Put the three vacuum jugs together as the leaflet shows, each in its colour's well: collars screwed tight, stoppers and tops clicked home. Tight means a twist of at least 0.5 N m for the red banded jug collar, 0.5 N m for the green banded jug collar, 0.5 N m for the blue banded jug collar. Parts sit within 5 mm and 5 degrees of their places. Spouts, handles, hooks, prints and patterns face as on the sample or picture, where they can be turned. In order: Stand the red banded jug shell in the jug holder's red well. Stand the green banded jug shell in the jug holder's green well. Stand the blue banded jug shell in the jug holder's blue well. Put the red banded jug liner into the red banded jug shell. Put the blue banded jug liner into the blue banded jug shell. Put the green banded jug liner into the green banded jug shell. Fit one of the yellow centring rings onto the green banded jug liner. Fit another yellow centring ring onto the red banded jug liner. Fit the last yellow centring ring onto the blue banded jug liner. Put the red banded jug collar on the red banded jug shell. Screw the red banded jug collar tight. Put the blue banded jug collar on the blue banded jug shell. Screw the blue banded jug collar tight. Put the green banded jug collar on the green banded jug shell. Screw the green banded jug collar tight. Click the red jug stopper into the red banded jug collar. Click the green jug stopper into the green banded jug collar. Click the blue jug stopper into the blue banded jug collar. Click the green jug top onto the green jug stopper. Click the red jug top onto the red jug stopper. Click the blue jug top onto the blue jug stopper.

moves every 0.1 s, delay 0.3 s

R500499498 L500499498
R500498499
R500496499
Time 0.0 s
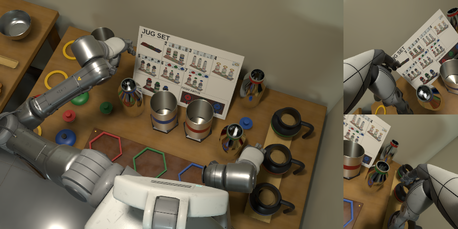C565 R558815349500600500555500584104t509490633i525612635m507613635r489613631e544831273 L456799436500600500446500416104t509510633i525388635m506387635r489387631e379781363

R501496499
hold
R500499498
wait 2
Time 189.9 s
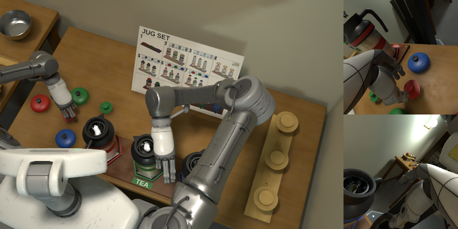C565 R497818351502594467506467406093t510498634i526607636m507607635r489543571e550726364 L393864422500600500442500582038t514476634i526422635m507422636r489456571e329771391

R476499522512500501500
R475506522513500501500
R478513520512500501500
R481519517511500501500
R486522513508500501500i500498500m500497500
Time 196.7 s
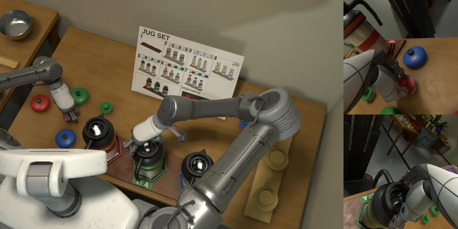C565 R478826370499600500405499470096t510495634i526607636m507607636r489544571e565726353 L393874422500600500443500582017t516466634i526433636m506433634r489456567e333777391

R502490499 L502490497t500491498r500499497
R505484501500501500500 L505482495500501500500t500491498r500499497
R511480503500503500500 L508474492500502500500t500491498
R521477507500505500500 L512462488500503500500t500491497r500499498
R532475511500507500500 L516452485500504500500t500492497
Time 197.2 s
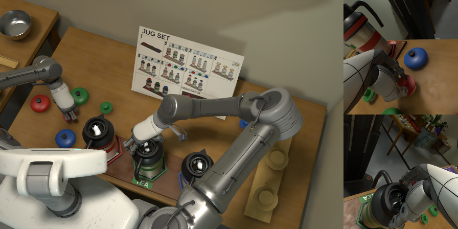C565 R479823370500600500405499470096t510495634i526607636m507607636r489544571e566724352 L394870422500600500443500582016t516466634i526433635m506434634r489455562e331775391

R542478517501510500500 L520447482500504500500t500490497i498507498m500503499r500498499
R551485520501512500500 L521448481500505500500t500489497m500504499e497475508
R554491521500513500500 L522448480499505500500t500487497i498508498
R554493522500513499500 L523445480499506500500t500487497
R554493523500513499500 L523444480499506500500t500488496m500504498
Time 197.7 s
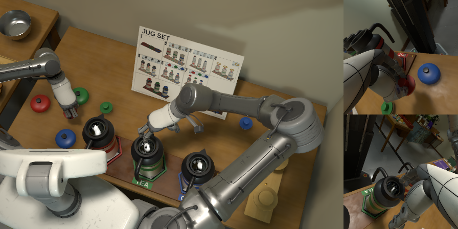C565 R497812378499600500401499485096t510495634i526607636m507607636r489544572e577717338 L403846414500600501449499586016t516466633i525433635m506434635r489453560e327763392

R556493523500513499500 L523444479499506500500t500488496i499509497
R557493523500514499500 L524449478499506499500t500488496
R556493523501514499500 L526458477499506499500t500488496
R549494520501512499500 L529470475499506500500t500488496
R539495515500509499500 L532481472499508500500t500488497
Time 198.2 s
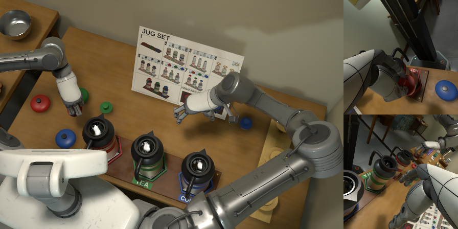C565 R526808390500600500400500509096t509495634i526607636m507607636r489544572e585717325 L415818404500600501459499591016t516466634i526433636m506434634r489453560e328752397

R528496511500507500500 L531492472499508500500t499488497
R518497508500504500500 L527502475499507500500t499488497
R509498504500502499500 L521505481499505499500t499489497i499507498m500503499
L514505486500503499500t499492498i499506499m500502500
L508503491t499491497i499506498m500502499
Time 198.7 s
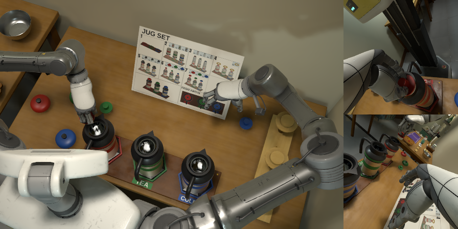C565 R546806398499600500403499525096t509495634i526607636m507607636r489544572e588718321 L430810390499600500471500596016t516466634i526433635m506434634r489453560e341757406

R499499498 L503501495500501500500t499492498
Lt499492498
Lt499492497
Lt499491498
Lt499491498
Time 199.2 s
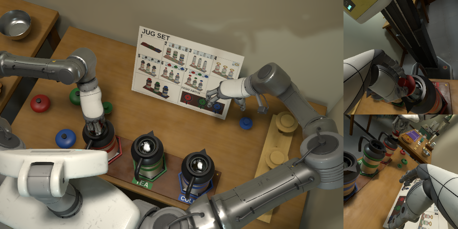C565 R547806399500600500403500525096t509495634i526607636m507607636r489544572e588718321 L434812387499600500474500597017t516466634i526433635m506434634r489453560e345761408

Lt499491498
R498499499 Lt499491498
Lt499491498
Lt499491498m500501500
R499499499 Lt499491497
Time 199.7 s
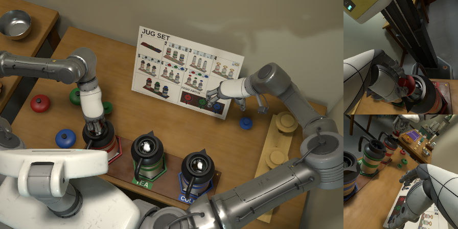C565 R546806399500600500403500525096t509495634i526607636m507607636r489544572e588718321 L434812387500600500474500597017t516466634i526433635m506434634r489453560e345761408

Lt498491497
Lt498491497m500502499
L498502499t498492497
L498505500501500499500t498492497
L498510500t498492498
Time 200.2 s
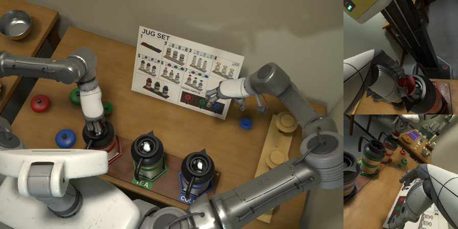C565 R546806399500600500403500525096t509495634i526607636m507607636r489544572e587718321 L434812387500600500474500597017t516466634i526433635m506434635r489453560e345761408

L499513500t498491498e500505499
L499513499t498491498
L499511499t498491498
L500509498t498491498
L500509499t498491498
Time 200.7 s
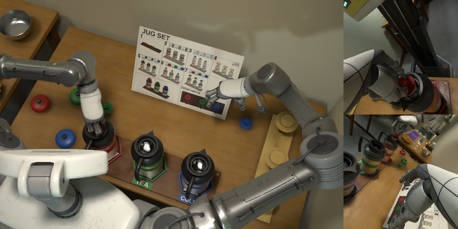C565 R546806399500600500403500525096t509495634i526607636m507607636r489544572e587718321 L434817387500600501474499597017t516466634i526433635m506434634r489453560e344763407

L500508499t498491497
L500508499t498491497
L500508499t498491497
L499508499t498491498
L499510499t501489497m500503499
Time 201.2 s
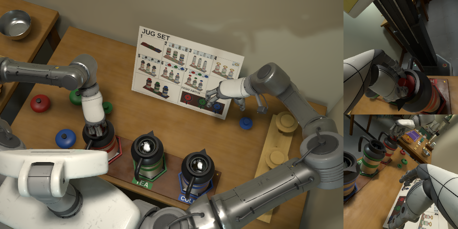C565 R546806399500600500403500525096t509495634i526607636m507607636r489544572e587718321 L434822387500600501474499597016t516466634i526433635m506434634r489453560e345766406

L499510499t501487497i499507499m500504499
Lt501486497
L499510500t501486497
Lt501486496
Lt501486496
L499509500t501490498i499505499m500502499
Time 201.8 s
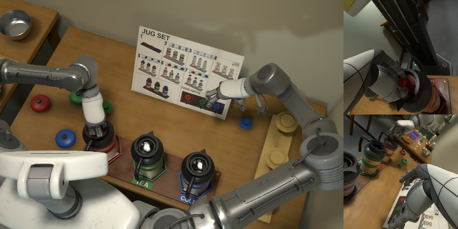C565 R546806399500600500403500525096t509495634i526607636m507607636r489544572e587718321 L434823387500600501474499597016t516467634i526435635m506435634r489453560e345766406

L499503500t500497500i500501500m500501500
L499498500t500501500i500499500m500499500
L499497499
Lt500501500i500499500m500499500
L499498498t500501500
Lt499503500i500497500m500497500
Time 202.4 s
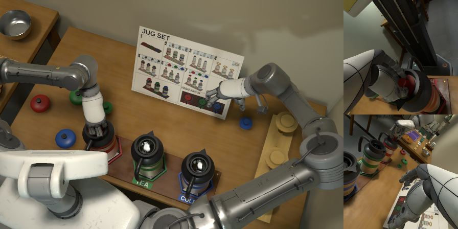C565 R546806399500600500403500525096t509495634i526607636m507607636r489544572e587718321 L434822387500600500474500597019t516468634i526433636m507434635r489453560e345766406

Lt499506500i500492500m500492500r500502504
Lt499506500i499493500m500492500r500501505
Li499495500r500501506
Rt500499500 Lt500501500m500497501r500501506
R501499500501502500500t500503500i500497500m500496500 L499496500
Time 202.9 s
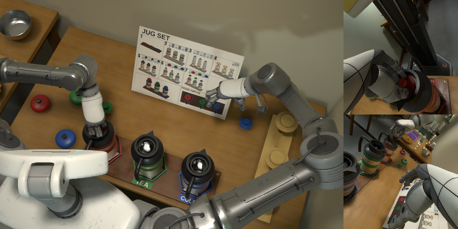C565 R546806399500600500403500525096t509495634i526607636m507607636r489544572e587718321 L434822387500600501474499597029t515473634i526427636m507428635r489454562e344766406

R504500501501503500500t501506500i500493500m500493500 L499490501r500502504
R509506503500506500500t502509500i500491500m500490500 L499485507500499500500t500502500i500498500m500498500
R513514506500509500500t502509500i500490500m500490500 L499482515
R518526509500513500500t502510500i500490500m500490500 L498485528500498500500i500499500
R522537511500516500500t502510500i500490500m500490500 L498490538500498500500
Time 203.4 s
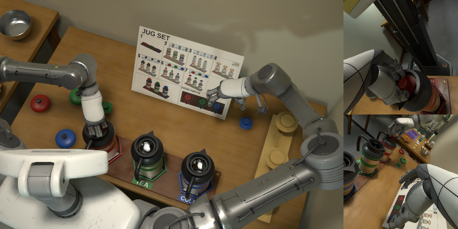C565 R547806400500600501404500528086t510500634i526601636m507601636r489544572e588719320 L434819388501600501474499597035t514475634i525424636m507424636r489456570e344764406

R525547512500517500500t502510500i500490500m500489500 L498502545500498500500
R526552512501517500500t502509500i500490500m500489500 L497515547500497500500
R525553512501517500500t502509500i500495500m500495500 L497530544
R523552511501517499500t500503500i500495500m500495500 L497540538500498501500
R523552511501516499500t500503500i500496500 L497549531501498501500
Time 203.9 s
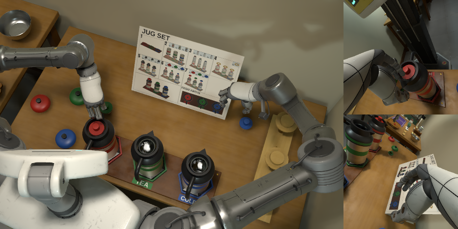C565 R558824405499600499414500552054t513515634i526585636m507584636r489544572e588733322 L433816406501600500471500596038t514477634i526422636m507422635r489457571e346760408

R523552511501516499500t500501500i500498500m500498500 L498555524
R521547510501515499500t501511498i499494498m500495498r500500498 L498558520501499500500e519526498
R517541508501513499500t500501500i500499500m500500499r500499500 L498558518501499500500
R512529505501509499500t500500501i500501500m500501500 L498552515
R507519503501506499500t499497501r500500501 L499544512502499500500
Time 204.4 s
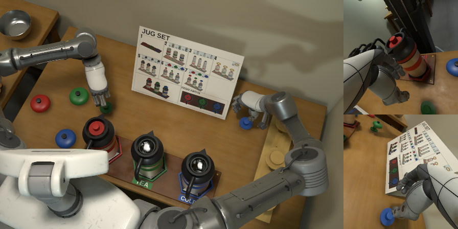C565 R571852412499600499433500574040t514522634i526578636m507578636r489544571e584755325 L432839424500600499467501595038t514477634i525422636m507422635r489457571e354773408

R504508501 L499532508
L499520505
R500499499 L499510502
hold
R499499499
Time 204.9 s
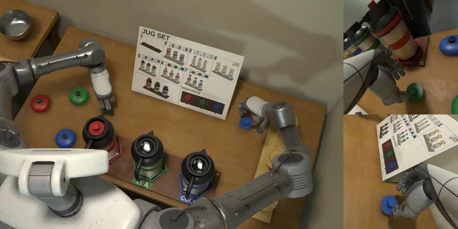C565 R576864414500600500443500582038t514524634i526578635m507578635r489543571e581764326 L431862431500600499466501594038t514477634i525422636m507422635r489457571e362782407

hold
hold
L500501499
L500503499
L500508499
L500512499t500499500i500501500m500501500
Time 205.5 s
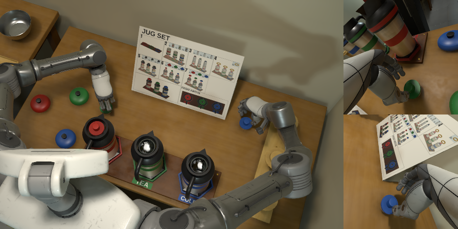C565 R576864414500600500443500582038t514524634i526578635m507578635r489543571e581764326 L431864432500600500466500594038t514477634i525422636m507422635r489457571e363783407

L500515499t501495500i500505500m500504500
L500516499t501492500i500508500m500508500
L500513498t502490500i500510500m500510500
L499508499t501496500i500506500m500505500
L499504499t501497500i500505500m500505500
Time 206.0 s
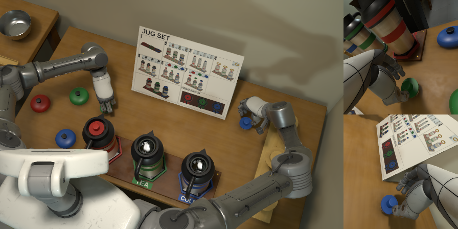C565 R576864414500600500443500582038t514524634i526578635m507578635r489543571e581764326 L431870432500600500466500594033t515474634i526425636m507425635r489457571e366786406

Li500502499m500502499
Lt500494498i499504498m500503498r500499498
Lt500493498r500500497
Lt501492498i499505499m500503499r500500497
Lt501491498i499506499m500504499r500500497
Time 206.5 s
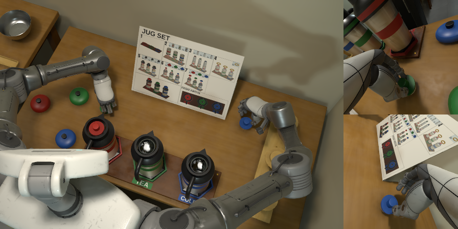C565 R576864414500600500443500582038t514524634i526578635m507578635r489543571e581764326 L431874432500600500466500594019t516468634i526433636m507434635r489457571e366787405

Lt500491498r500500497
L501495498t500491497r500500497
L502490496t500491497r500500497
L504480493t500491497r500499497
L507470490t500491498r500499497e492487505
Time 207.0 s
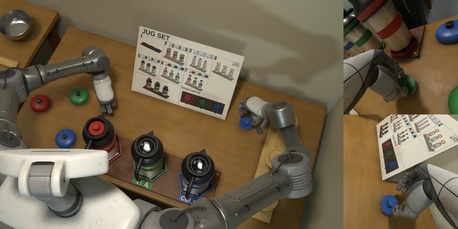C565 R576864414500600500443500582038t514524634i526578635m507578635r489543571e581764326 L431873432500600500466500594017t516466634i525433636m507435634r489456566e366787405

L510460486t500491498i499506498e491483507
L512453482t500489498i499507498m500504499r500499498e491482507
L514449480t501488497i499508498e492482507
L516445478t501487496m500505498r500498499e495481508
L518444476t501487496e499481509
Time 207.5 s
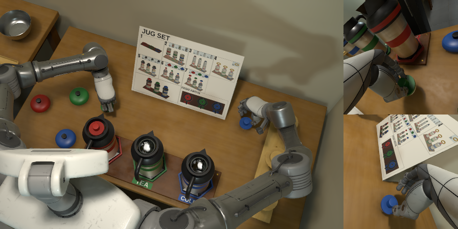C565 R576864414500600500443500582038t514524634i526578635m507578635r489543571e581764326 L435859427500600501466499594017t516466634i525433635m507435634r489455562e360780407

L519445474t500487496e502482509
L522450472t500488496e507485510
L525456467t500488496
L528462462t500487496
L532467458t500487496
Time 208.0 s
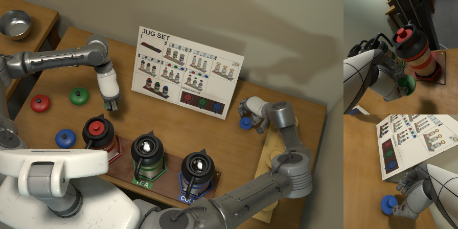C565 R576864414500600500443500582038t514524634i526578635m507578635r489543571e581764326 L444831415500600501466499594016t516466634i526433636m507435635r489453560e358770411

L535474455t500487496
L536479453t500487496
L534485454t500487496
L532491456t500487496
L529497461t500487496
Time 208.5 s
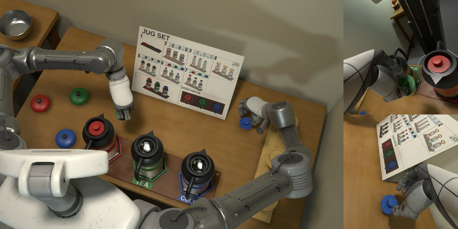C565 R576864414500600500443500582038t514524634i526578635m507578635r489543571e581764326 L461814394500600501466499594016t516466634i526433636m507435635r489453560e371769416

L525501466t500487496
L519503474t500488496
L512503482t500488496
L505501491t500488497
L500500496t500492498i499506498m500503499
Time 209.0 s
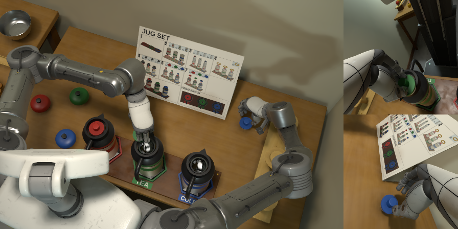C565 R576864414500600500443500582038t514524634i526578635m507578635r489543571e581764326 L476811374499600501466499594016t516466634i526433636m507435635r489453560e389774417

Lt500492498
Lt500491498
Lt500491498
Lt500491498
Lt500491498
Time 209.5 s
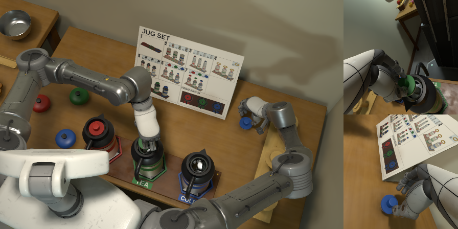C565 R576864414500600500443500582038t514524634i526578635m507578635r489543571e581764326 L479812370500600500466500594016t516467634i526433636m507435635r489453560e391775417

L498500500t500491497
Lt500491497
Lt500491497
Lt500491498
Lt500491498
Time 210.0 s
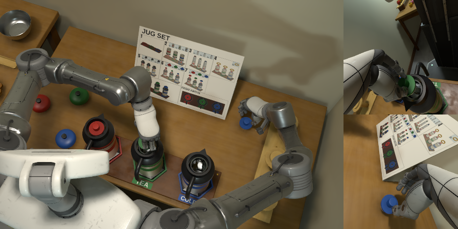C565 R576864414500600500443500582038t514524634i526578635m507578635r489543571e581764326 L479812371500600500466500594016t516467634i526433636m507435635r489453560e390775416

Lt500491498
L498500499499500500500t500491498
L498503499498500500500t500491498
L499508500t500491498
L499512500499500501500t500491497
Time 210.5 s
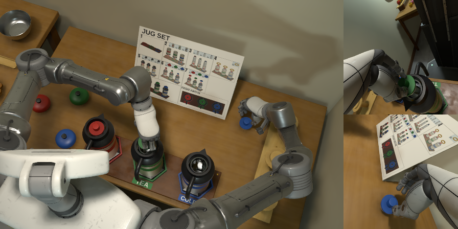C565 R576864414500600500443500582038t514524634i526578635m507578635r489543571e581764326 L479812370500600500466500594017t516467634i526433636m507435635r489453560e390776416

L499513499t500491497
L499512499t500491497
L499510499t500491498
L499509499
L499509499500500499500
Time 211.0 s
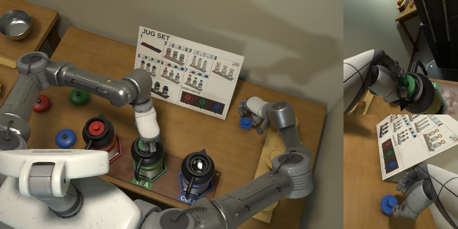C565 R576864414500600500443500582038t514524634i526578635m507578635r489543571e581764326 L479818371499600498466502594016t516467634i526433636m507435635r489453560e390779415

L499509499
L498508499
L498509499t501490497i499506498
L498511500t501489497i499507498m499504499
L498511500t501486496m499505498
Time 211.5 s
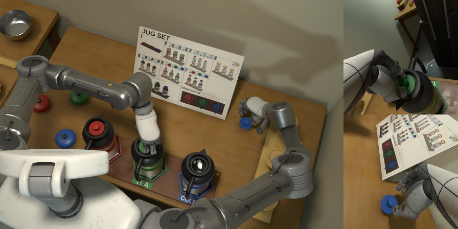C565 R576864414500600500443500582038t514524634i526578635m507578635r489543571e581764326 L479822370500600498466502594016t516467634i526434635m507435635r489453560e389781414

Lt501487497
Lt501487497
Lt501487497
Lt501487497
L498509499t501491498i499505499m500503499
L498503499t500498500i500501500m500501500
L498498500t500501500i500499500m500499500
L498497500
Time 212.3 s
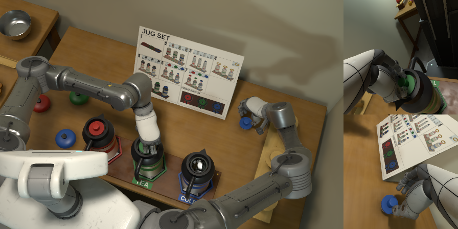C565 R576864414500600500443500582038t514524634i526578635m507578635r489543571e581764326 L479823370500600498466501594016t516466633i526434635m506436634r489453560e389781414

Lt500501500i500499500m500499500
L498498498t500501500i500499500m500499500
Lt499503500i500496500m500496500
L499499499t499507500i500492500m500491500r500502504
Lt499506500r500501506
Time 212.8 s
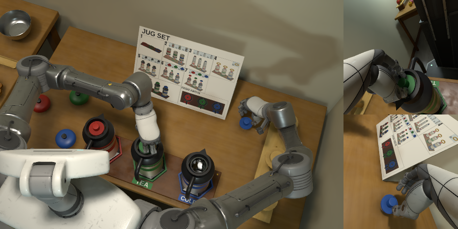C565 R576864414500600500443500582038t514524634i526578635m507578635r489543571e581764326 L479822370500600498466502594020t515468634i526431636m506433635r489453560e389781414

Li499496500r500501506
Lr500501506
R499501499
R499503499 Lm501499501r500501503
R499508499 Lr500501502
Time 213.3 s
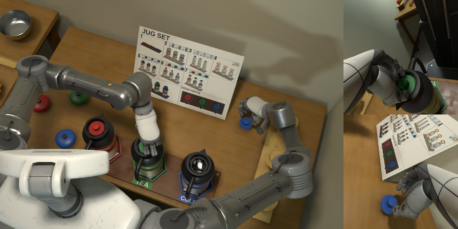C565 R576864414500600500443500582038t514524634i526578635m507578635r489543571e581764326 L479822370500600498466502594035t514475634i525424636m506425635r489455568e389781414

R499513499t500503500i500499500m500499500
R498516499t501506500i500495500m500495500
R499516499t502509500i500492500m500492500
R499512500t501506500i500490500m500490500
R498507499t501504500i500495500m500495500
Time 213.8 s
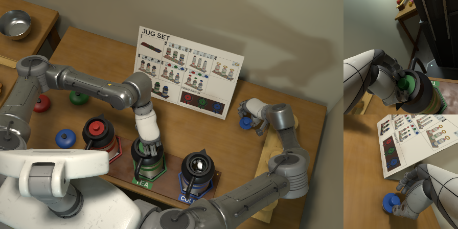C565 R576870414500600500442500582034t515526634i526576635m507576635r489543571e578769327 L479822370500600498466502594035t514475634i525424636m507424636r489457571e389781414

R498503499t501504500i500495500m500496500
R499500499t500505498i500498499m500499499r500500499
Rt501510497i499496498m499496498r500500497
Rt501514496i499494498m499495498r500500497
Rt501513496r500500497
